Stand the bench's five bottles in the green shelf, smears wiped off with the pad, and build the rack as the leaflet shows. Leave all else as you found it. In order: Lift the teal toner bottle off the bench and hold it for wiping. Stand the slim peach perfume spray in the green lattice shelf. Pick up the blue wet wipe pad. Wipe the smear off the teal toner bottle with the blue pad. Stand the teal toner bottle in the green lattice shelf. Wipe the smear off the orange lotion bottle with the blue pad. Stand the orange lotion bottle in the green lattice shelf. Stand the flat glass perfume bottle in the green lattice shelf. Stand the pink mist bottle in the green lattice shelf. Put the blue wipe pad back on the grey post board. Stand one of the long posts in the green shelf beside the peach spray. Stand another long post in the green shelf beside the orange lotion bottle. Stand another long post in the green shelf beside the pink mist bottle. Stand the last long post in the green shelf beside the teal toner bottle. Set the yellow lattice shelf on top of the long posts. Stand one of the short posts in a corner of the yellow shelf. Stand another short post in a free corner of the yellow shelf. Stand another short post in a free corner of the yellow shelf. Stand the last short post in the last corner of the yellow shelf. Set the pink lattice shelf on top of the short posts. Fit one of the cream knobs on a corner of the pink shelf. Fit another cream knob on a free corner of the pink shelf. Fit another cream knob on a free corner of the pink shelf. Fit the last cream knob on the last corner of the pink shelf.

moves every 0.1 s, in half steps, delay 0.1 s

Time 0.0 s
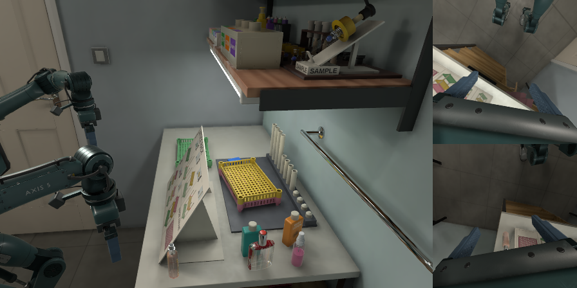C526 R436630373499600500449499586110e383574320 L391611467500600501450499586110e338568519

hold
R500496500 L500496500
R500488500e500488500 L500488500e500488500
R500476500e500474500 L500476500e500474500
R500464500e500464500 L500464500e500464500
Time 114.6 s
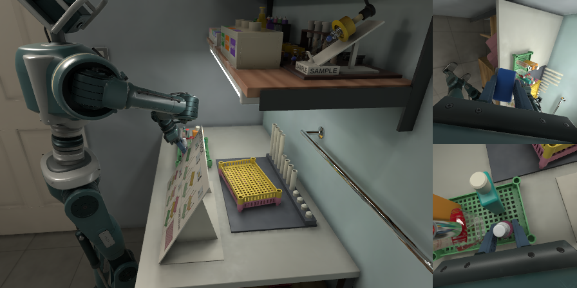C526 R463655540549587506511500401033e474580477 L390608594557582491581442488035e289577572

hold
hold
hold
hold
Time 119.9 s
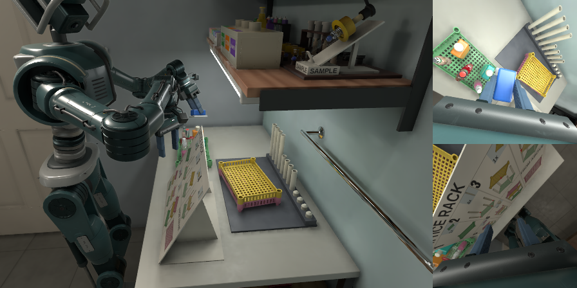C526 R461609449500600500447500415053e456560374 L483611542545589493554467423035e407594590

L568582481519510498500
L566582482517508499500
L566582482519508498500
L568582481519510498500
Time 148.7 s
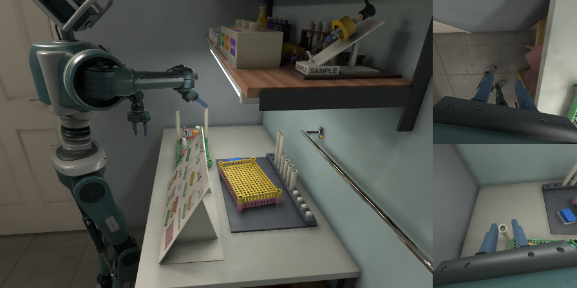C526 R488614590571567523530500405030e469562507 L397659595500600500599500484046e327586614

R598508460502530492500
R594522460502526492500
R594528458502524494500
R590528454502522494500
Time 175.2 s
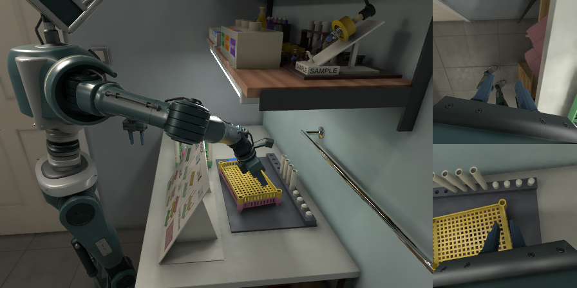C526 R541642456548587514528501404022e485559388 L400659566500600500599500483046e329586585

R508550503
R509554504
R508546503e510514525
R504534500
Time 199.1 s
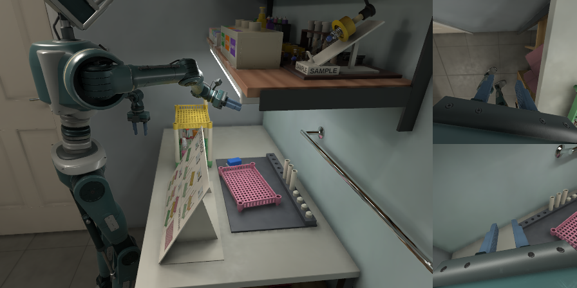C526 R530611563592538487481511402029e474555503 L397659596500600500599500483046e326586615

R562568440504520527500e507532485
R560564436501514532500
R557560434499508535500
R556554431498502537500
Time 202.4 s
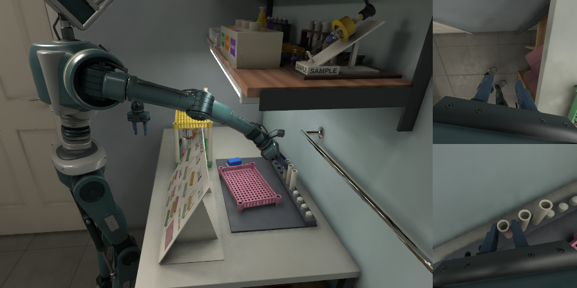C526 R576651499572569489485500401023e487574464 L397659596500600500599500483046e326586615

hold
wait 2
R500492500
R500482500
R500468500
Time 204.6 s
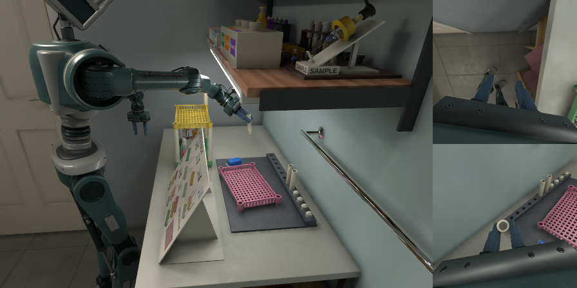C526 R538619554579556475465507407020e476561500 L397659596500600500599500483046e326586615

R416446541495478492500
R417442537495472492500
R418440535493468493500
R418440535492466495500
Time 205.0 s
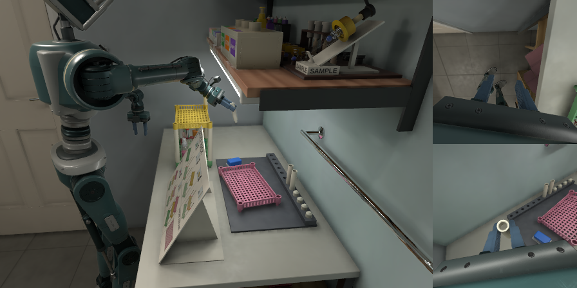C526 R517606563586550489483506402020e477549499 L397659596500600499599500483046e326586615

R417442537491466496500e492450505
R414446537491466499500e488450507
R410452540492466502500
R406462542491466506500
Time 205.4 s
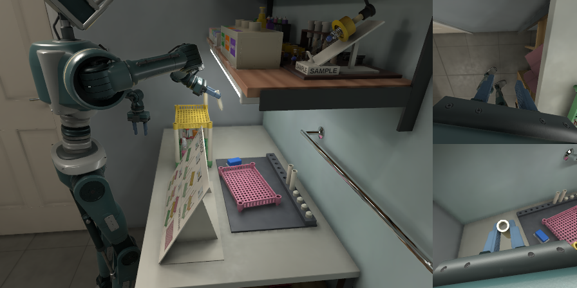C526 R499594570587548508509500400020e475539500 L397659596500600500599500483046e326586615

R404470543490466508500
R400480545491466511500
R397492545493466515500
R399502546495466516500
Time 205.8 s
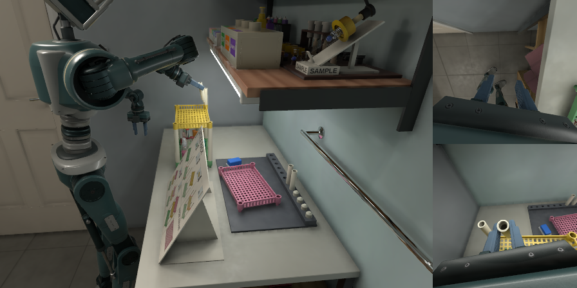C526 R480588578581553524531495405020e472535503 L397659596500600500599500483046e326586615

R401512543494468517500e477500525
R408518539495474518500e478502524
R422518533499478516500
R444516524500484512500
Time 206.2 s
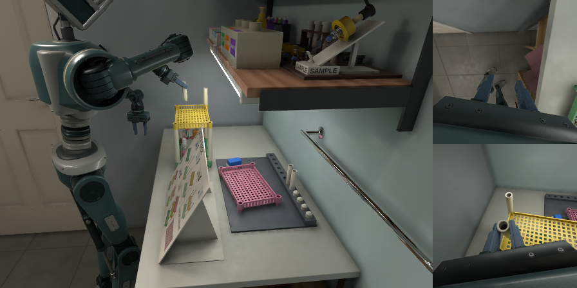C526 R459590587567564538552496415020e467535508 L397659596500600500599500483046e326586615

R464512515499490509500
R483506508500494504500
hold
hold
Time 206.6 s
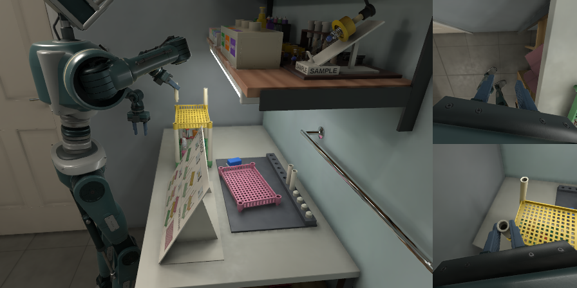C526 R450592591559568543559499420020e465537510 L397659596500600500599500483046e326586615

hold
R501510498501500503500
R501520498
R501522498
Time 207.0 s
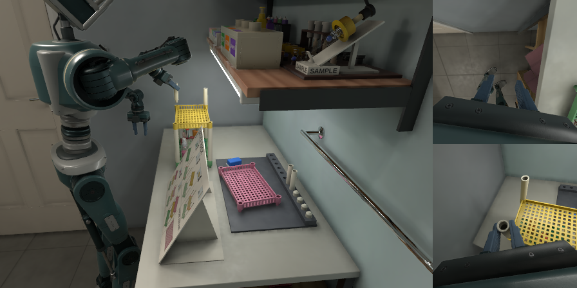C526 R450594590558569544560500420020e465538510 L397659596500600500599500483046e326586615

R500520500502500501500
R500520500
R500520500
R500522500
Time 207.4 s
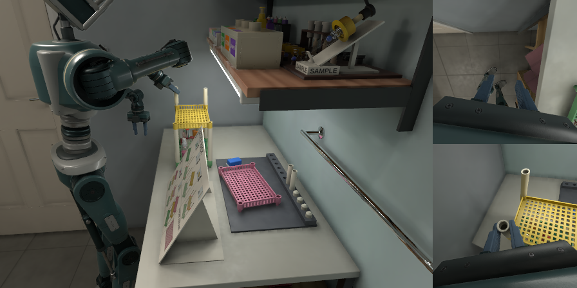C526 R450598590558569544560501420020e466540510 L397659596500600500599500483046e326586615

R500530500
R502532501
R502532501
hold
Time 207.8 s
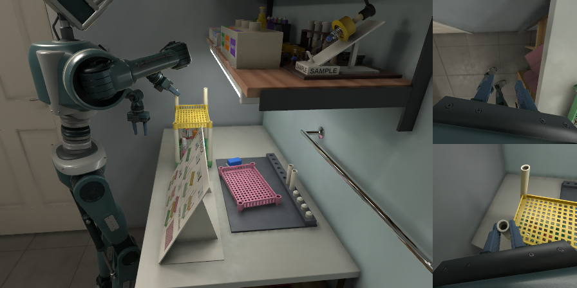C526 R450600591558568545560502420020e465542511 L397659596500600500599500483046e326586615

R503526499
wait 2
R503514499
R503504499
R502502501
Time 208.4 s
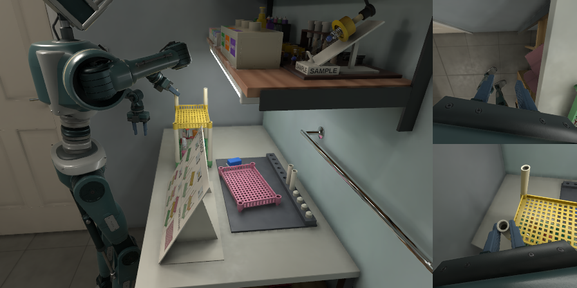C526 R450600590558568545560502420020e465542511 L397659596500600500599500483046e326586615

R500502500497500501515
hold
hold
hold
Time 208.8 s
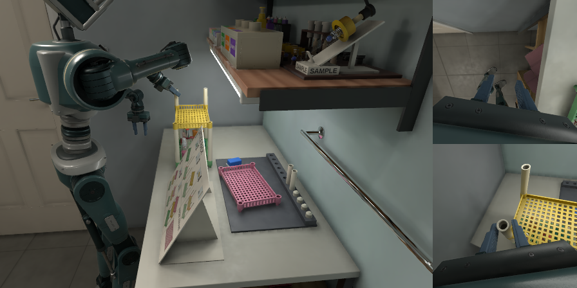C526 R450600590558569544560501420034e465542511 L397659596500600500599500483046e326586615

hold
hold
R495484497
R489466491
R483446486
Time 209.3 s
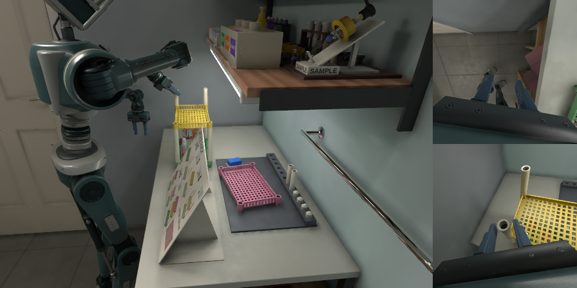C526 R449597589558569544560501420035e466540510 L397659596500600500599500483046e326586615

R479436477501502498495
R493448448502512489500
R513468418504522479500
R525478399505526474500e506462480
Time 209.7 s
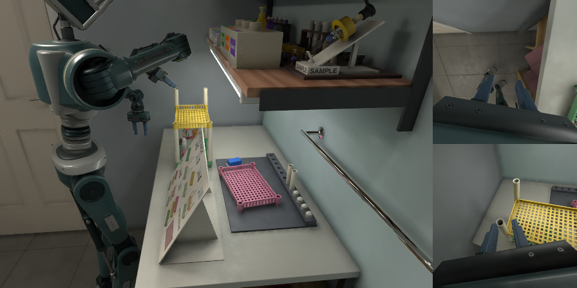C526 R448586579566563540553498415030e466533508 L397659596500600500599500483046e326586615

R528478394505526474500e494440480
R533478390506526475500e482420476
R539480392507524478500e473410471
R547484394506522483500e472412463
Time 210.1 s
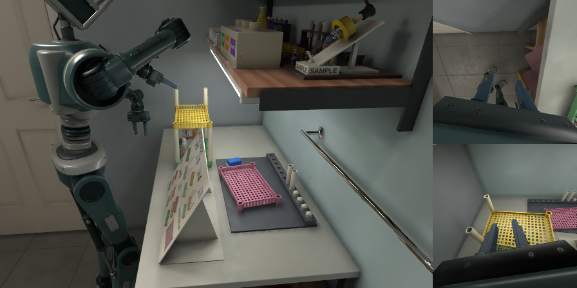C526 R454582559581550531539494408030e465522504 L397659596500600500599500483046e326586615

R554486397505518489500e478420450
R566494405502512497500e506444432
R575502413499506502500
R584514426496498509500e565500392
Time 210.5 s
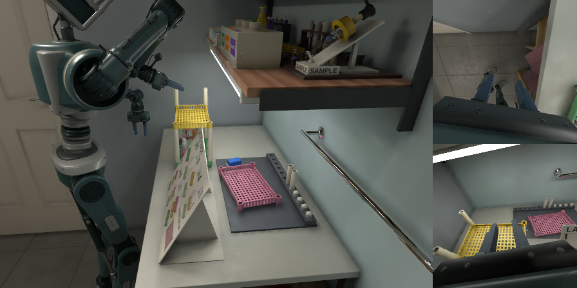C526 R466580538587543524529495404030e462506493 L397659596500600499599500483046e326586615

R588526438496490517500e571514367
R587540447495484523500e573538347
R583548453495482526500e572574330
R580556457497480527500e557604323
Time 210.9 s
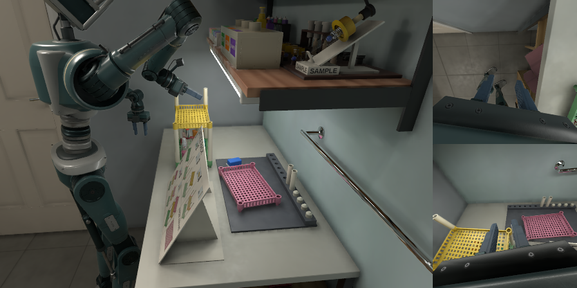C526 R484586525578555529537496407030e476509466 L397659596500600499599500483046e326586615

R583560460498480525500e530614331
R583560463501484520500e507610357
R585560464502486516500e491600389
R585560464501490510500e485586416
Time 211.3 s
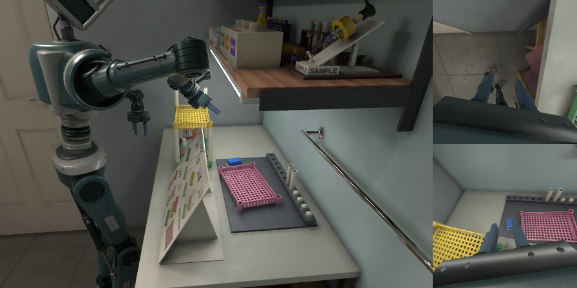C526 R504600517561569539550505414030e483537426 L397659596500600500599500483046e326586615

R589558465501492506500e483570441
R591556466503496502500e486546462
R593552467503500499500
R593548467502506497500
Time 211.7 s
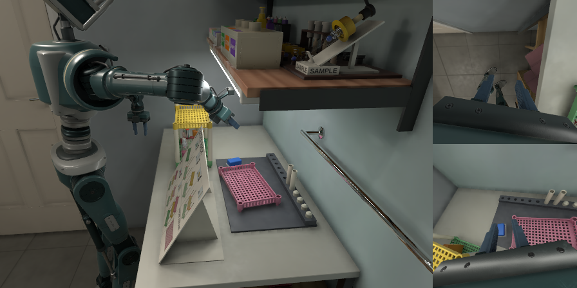C526 R521611511558570542553507416030e481546418 L397659596500600500599500483046e326586615

R595546466502510494500
R597546465501512491500
R596546462500516488500
R594546461500522486500
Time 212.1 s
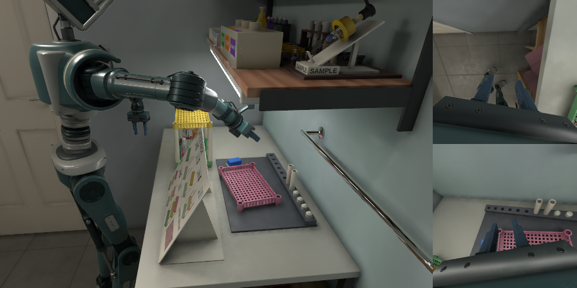C526 R542621504564566539547506412030e482550419 L397659596500600500599500483046e326586615

R594548458501526484500
R588548459501530484500
R578548460500534481500
R561540468501530484500
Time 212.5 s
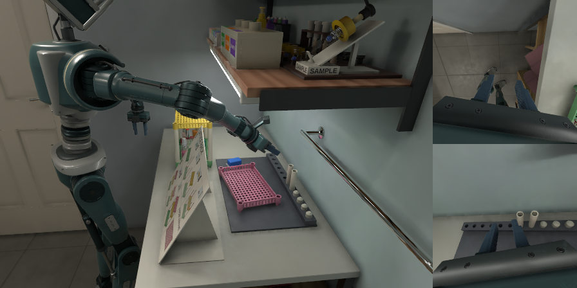C526 R561632495577558525529501404030e485558426 L397659596500600500599500483046e326586615

R546534473501526487500
R531522482502520489500
R516516489502514494500
R508506495500506496500
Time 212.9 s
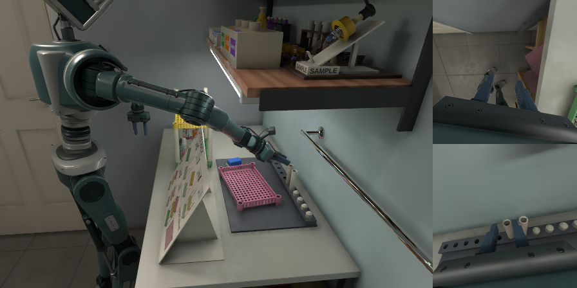C526 R571639489585551510512501401030e487567435 L397659596500600500599500483046e326586615

hold
hold
hold
R511514502
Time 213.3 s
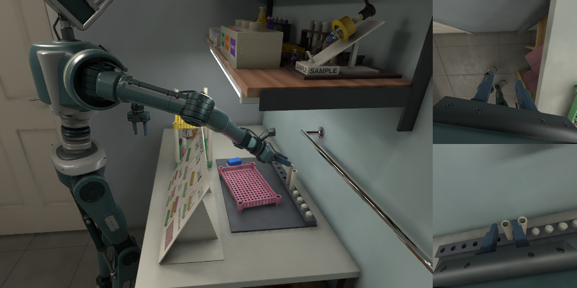C526 R571640489586550510511500401030e487567435 L397659596500600500599500483046e326586615

R519528503
R521538504
R519536503
R515530503
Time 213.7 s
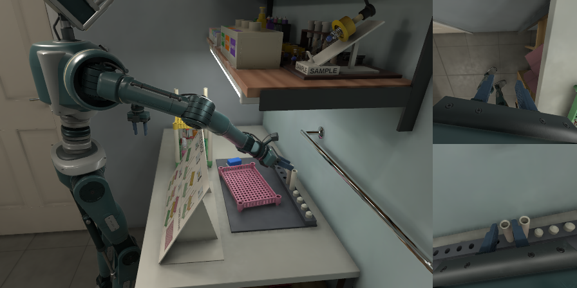C526 R575646490586550510511500401030e487571440 L397659596500600500599500483046e326586615

R512522503
R509516501
R506508499
hold
